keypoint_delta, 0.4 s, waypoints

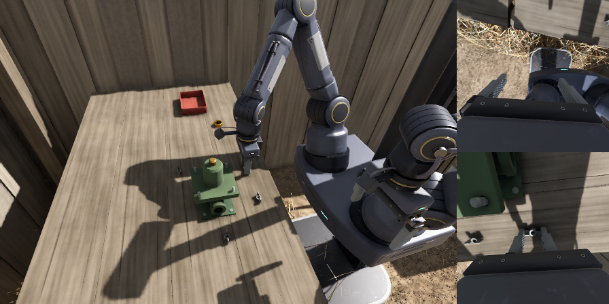R 61 624 633, 0 100 0, -19 0 98, 33. L 308 468 322, 0 100 0, -29 0 96, 110. Base. Camera 641, 0 66 75, 100 0 0

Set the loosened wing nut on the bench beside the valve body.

R500500500502501487497501512 L500500500 B500500500
